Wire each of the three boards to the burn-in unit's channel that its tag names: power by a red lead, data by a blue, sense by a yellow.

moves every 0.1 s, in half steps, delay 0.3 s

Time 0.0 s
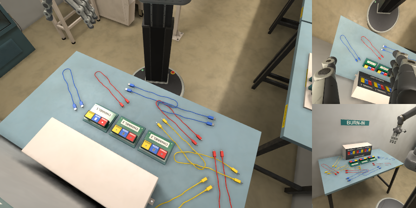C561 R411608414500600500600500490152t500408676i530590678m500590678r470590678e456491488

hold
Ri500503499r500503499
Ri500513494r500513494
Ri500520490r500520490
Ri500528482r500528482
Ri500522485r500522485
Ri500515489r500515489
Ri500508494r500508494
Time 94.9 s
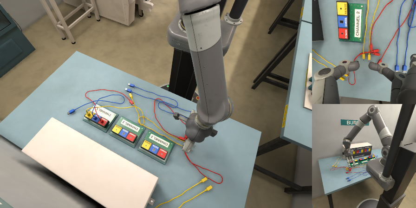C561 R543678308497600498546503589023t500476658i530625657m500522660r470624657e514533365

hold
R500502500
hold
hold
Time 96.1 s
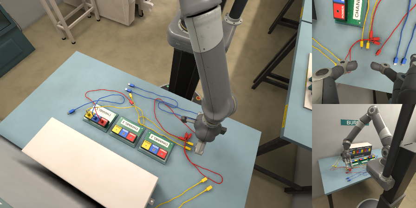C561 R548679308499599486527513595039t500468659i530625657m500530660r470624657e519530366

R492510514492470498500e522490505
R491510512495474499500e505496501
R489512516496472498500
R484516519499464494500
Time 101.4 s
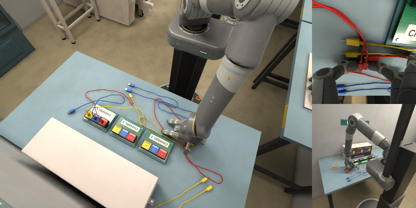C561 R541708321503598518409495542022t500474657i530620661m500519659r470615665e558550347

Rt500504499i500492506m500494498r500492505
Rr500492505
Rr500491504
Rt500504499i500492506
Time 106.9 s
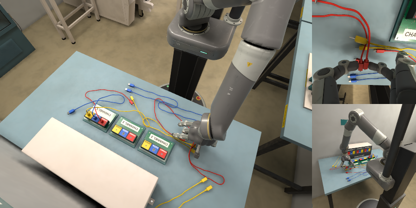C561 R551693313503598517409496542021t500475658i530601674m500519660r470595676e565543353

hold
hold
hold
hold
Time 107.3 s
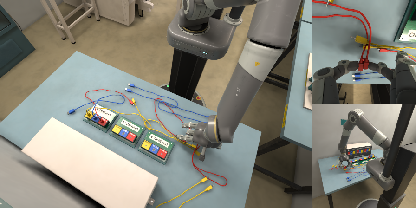C561 R554692312503598517409496542021t500475658i530601674m500519660r470595676e566543353

hold
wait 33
R514500496501502502500t500505499m500492497
R531502493503502505500t500505498
R546504491507504512500m500491496
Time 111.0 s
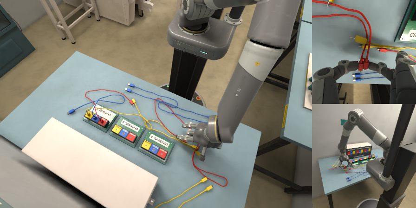C561 R553692312503598517409496542021t500475658i530601674m500519660r470595676e566543353

R555504490510508517500t500505498
R557504489511508519500
R554506488511508519500
R554506488510508520500
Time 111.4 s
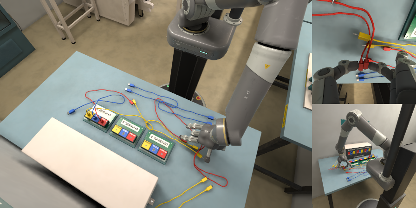C561 R562693310496597522412486545021t500475658i530601674m500519660r470595676e576547354

R557506489510508520500
R555506490510506520500
R548506490509506518500
R539504490505504511500
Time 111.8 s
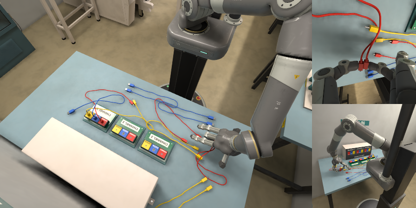C561 R573694308485594530417472548021t500475658i530601674m500519660r470595676e589557354

R529502494503502505500
R515500498
hold
R500500500
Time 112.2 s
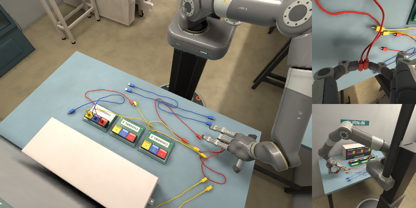C561 R583695306476590536423460549021t500475658i530601674m500519660r470595676e595566354

hold
hold
hold
hold
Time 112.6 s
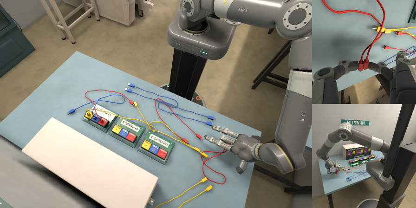C561 R584695306476590536423459549021t500475658i530601674m500519660r470595676e595566354

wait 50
R516486492
R533474482497502499500
R546464476495506496500
R553460475494510494500
R559458478494514494500
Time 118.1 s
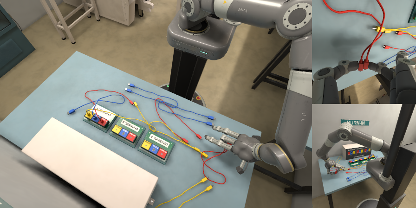C561 R586693304476590536423460550021t500475658i530601674m500519660r470595676e596566354

R562458483495514491500
R568462492494516490500
R567468502492518491500
R562476514493516492500
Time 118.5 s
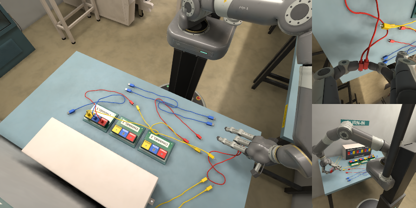C561 R601683299484593533427466559021t500475658i530601674m500519660r470595676e596563356

R558482523495516491500
R550490524496512493500
R535492519498506497500
R519496512
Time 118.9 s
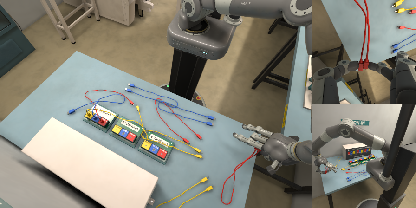C561 R613678300493595530432473569021t500475658i530601674m500519660r470595676e598557360

hold
hold
hold
hold
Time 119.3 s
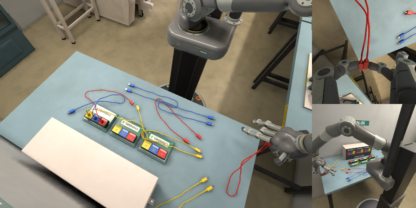C561 R620677304496596529435476572021t500475658i530601674m500519660r470595676e600555363

hold
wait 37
R493514511499500498500e492492498
R485530525498498497500e495488503
R480542536497496495500
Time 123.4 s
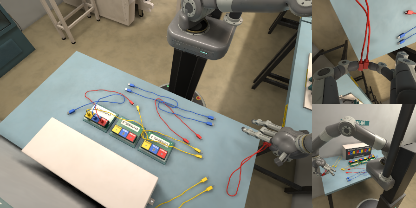C561 R620677304496596529435476572021t500475658i530601674m500519660r470595676e599555362

R478550541494494494500
R475554543491492494500
R475554543491492494500
R477554542492492491500
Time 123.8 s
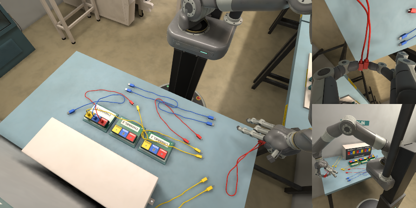C561 R617684310499596527433479571021t500475658i530601674m500519660r470595676e599553364

R479556539492492491500
R483552527495494496500
R490546518497498499500
R496536509
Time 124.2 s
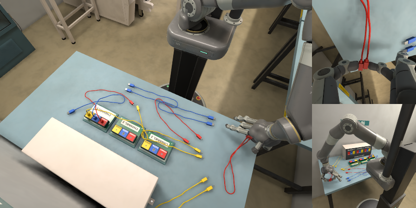C561 R612697319503598521427488567021t500475658i530601674m500519660r470595676e598552364

R498526504t500504499i500505497m500493497
R498512501t500501500i500502499m500498499
Rt500499500i500499501m500501500
Rt500498500m500502500
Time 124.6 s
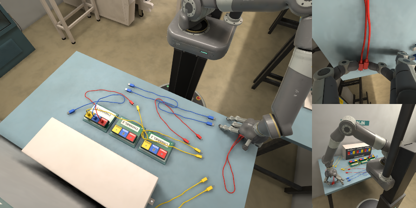C561 R610706322504598520426490566021t500475658i530602674m500519660r470595676e599556362

Rt500496500m500503500
Rt500495500m500504500
Rt500490499i500505496m500511499r500514493
Rt500494500i500513491r500517491
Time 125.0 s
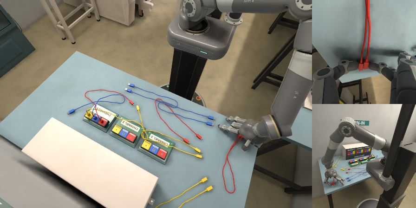C561 R610707322503598520426489566025t500473658i530603673m500521661r470595676e600556362

Rt500496500i500521484r500521488
Rt500498501m500503500r500517488
R500498500r500513490
R500488500497500499500
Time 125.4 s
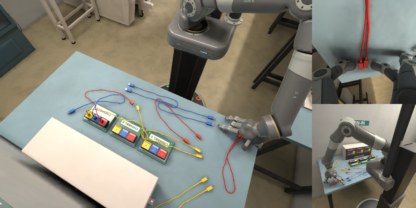C561 R610707322503598520426489566041t500467657i530611668m500531660r470608670e600556362

R500476500496500500500
R500466500494500501500r500505496
R500462500492498502500t500501500r500504496
R500464500492498502500r500503497
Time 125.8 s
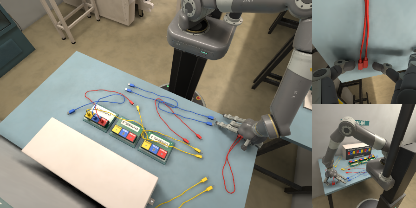C561 R610704322504598518426491566044t500465658i530624657m500532660r470621660e599554363

R500472500495500503500
R500484500
hold
hold
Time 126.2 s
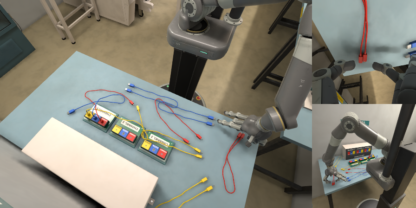C561 R610697322502599512426493566044t500466658i530624657m500532660r470624657e600547369

hold
hold
R506510491493500497500
R514520484490502495500
R516524483490504495500
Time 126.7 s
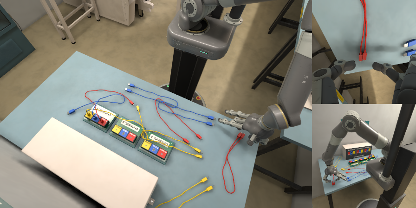C561 R610696322502599512426493566043t500466658i530624657m500532660r470625657e600547369

R516526483490502495500
R511524491
R503518498
R497508502
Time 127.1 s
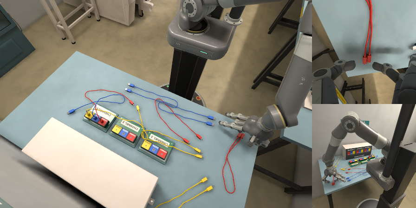C561 R613701319505600506427500568043t500466658i530624657m500532660r470625657e600549367

R491502508
R487500513
R485500514
R485500514
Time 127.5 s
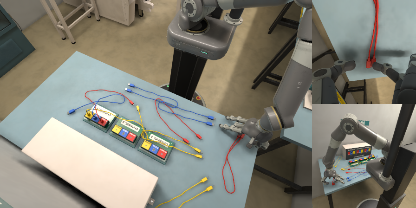C561 R613704318506600504426502568043t500466658i530624657m500532660r470625657e600551366

R485498514
R486500511
R489498509t500504500m500496500
R494488506t500503499i500499501m500498499r500499501
